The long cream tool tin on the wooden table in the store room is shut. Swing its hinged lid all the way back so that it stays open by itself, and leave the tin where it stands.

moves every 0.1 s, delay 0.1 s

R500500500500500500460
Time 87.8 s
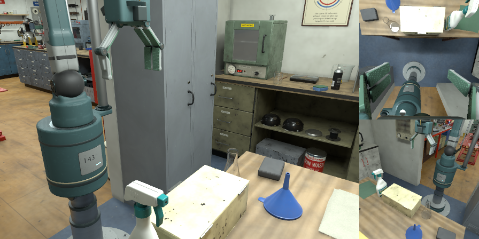C520 R462538437500600500441500419164e358422553

R501504499500503498460
R502510498501508494460
R502517497501512492460
R503523496501514490460
R504526495501515490460
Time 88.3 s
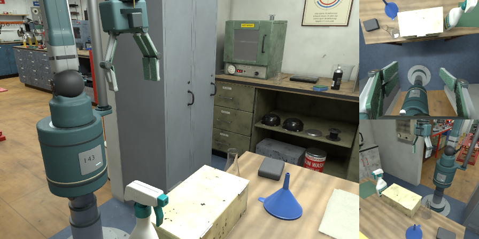C520 R463544436509600500430507429124e359422554

R504526494501515490460
R505525494501514490460
R505525494501514490460
R505525494501515490460
R505525494501515490473
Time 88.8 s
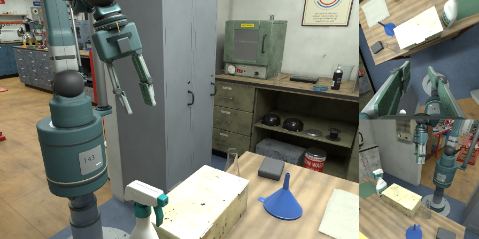C520 R466559433528596498416524452047e361422553

R505525494501514490500
R506525493501514490500
R506525493500515490500
R506525493500515490500
R507524493501514490500
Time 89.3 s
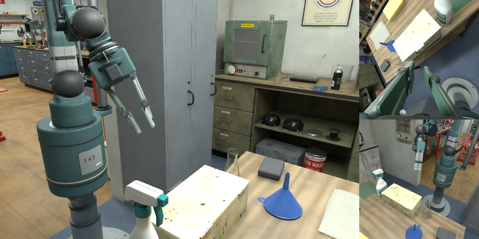C520 R470575428547587488413545480030e365421548

R508524493502514491500
R508524492501515491500
R508524492501515491500
R508523491501514491500
R510523490502514491500
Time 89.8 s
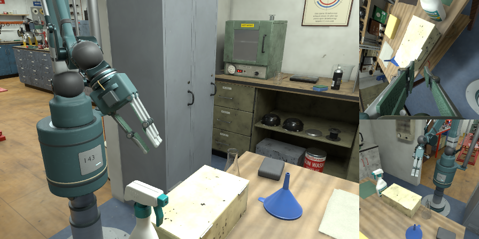C520 R474587424558578477420560503030e372421537

R510522491502515491500
R511522490502515491500
R512520490502514491500
R512517489502514491500
R510513492502513492500
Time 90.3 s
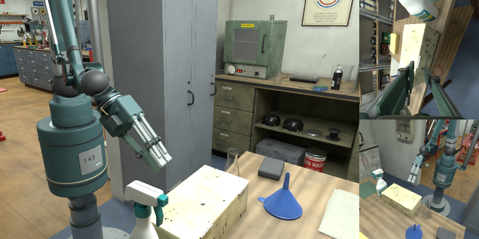C520 R481600418564566460440575528030e389425513

R509510494502512493500
R505506496501509495500
R502502498
hold
hold
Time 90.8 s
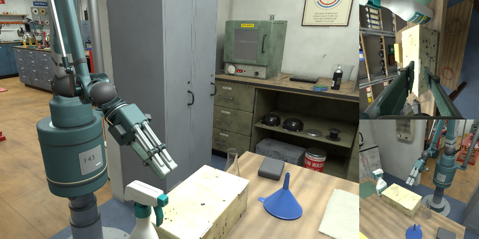C520 R484603416563561452451579536030e396427506

R501501499
R506507495
R512513491
R515514489
R513512491
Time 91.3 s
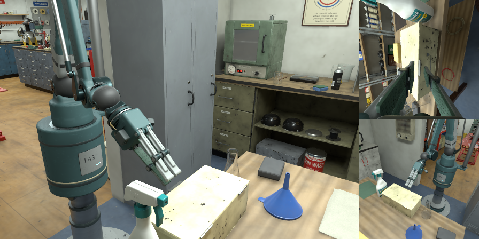C520 R487607413563561452451579536030e400429501

R509509493
R506506495
hold
hold
R500500500501500500470
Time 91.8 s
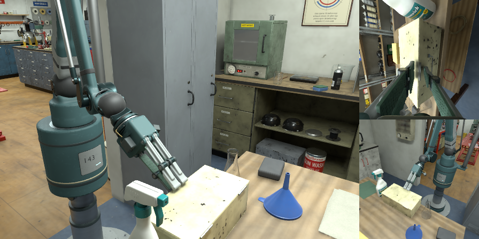C520 R491611411563561453451579536030e406432495

R500500500
R500500500500500500500
hold
hold
hold
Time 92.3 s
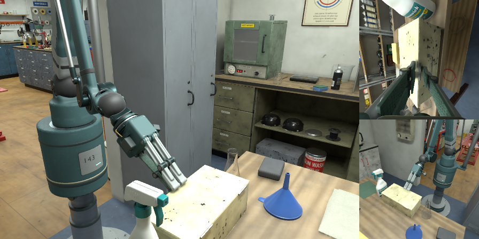C520 R491611411563561453451579536011e405432495

hold
hold
R500499500
R500495500
R499490500501500501500
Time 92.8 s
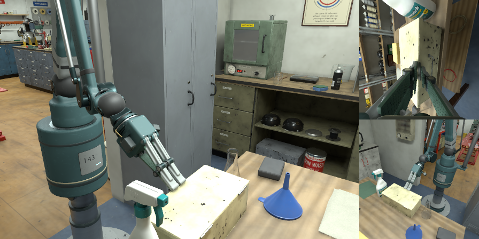C520 R491610411564561453451579536011e405432495

R500483500502500502500
R501477499502500504500
R504472497504500506500
R507470495506500508500
R510469493507500510500
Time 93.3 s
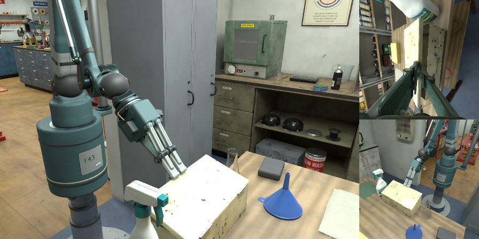C520 R492598410557570458443571541008e394426510

R514468490508500511500
R517469488509500511500
R520471485509500512500
R523474483509500512500
R526477481509500512500
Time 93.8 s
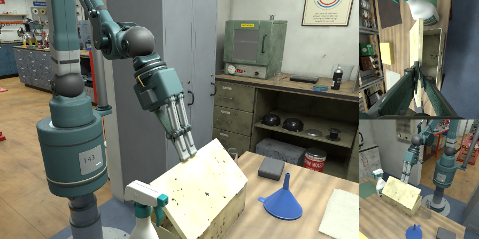C520 R502579403534590474427543553004e389424519

R528480480510500513500
R529484478510500513500
R531488477510500513500
R531492477510500513500
R530495478510500513500
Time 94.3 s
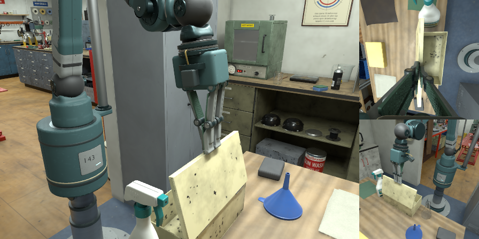C520 R516570392511599491420514559003e404429505

R528498479510500512500
R526497480509500511500
R523498483507500510500
R518498487505500507500
R511499491503500504500
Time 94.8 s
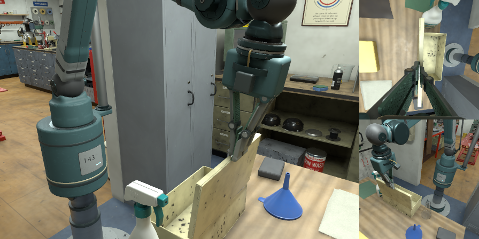C520 R531569381487599509421484559003e431447481

R505500496501500502521
R502500499500500500500
hold
hold
hold
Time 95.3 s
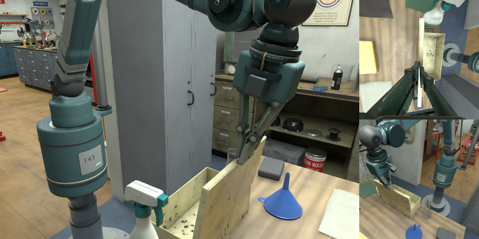C520 R533569380486598510421482558009e433449479

hold
hold
hold
R500490500499500499500
R499477501498500498540
R496465503497500495540
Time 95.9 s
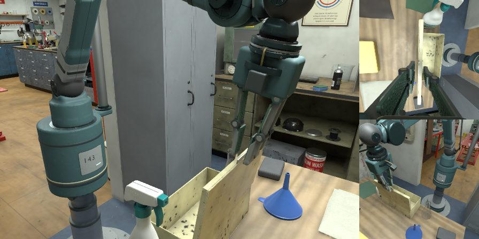C520 R532564380487599509421484559027e431447481

R495460504495500493540
R491459507494500492540
R490466508494500493540
R490479506496500495540
R495490504498500497540
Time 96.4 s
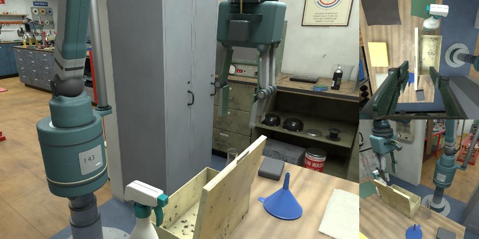C520 R528545384499600500420499559078e417436494

R498497501499500499540
R499499501500500500540
R500500500500500500540
R500500500500500500534
hold
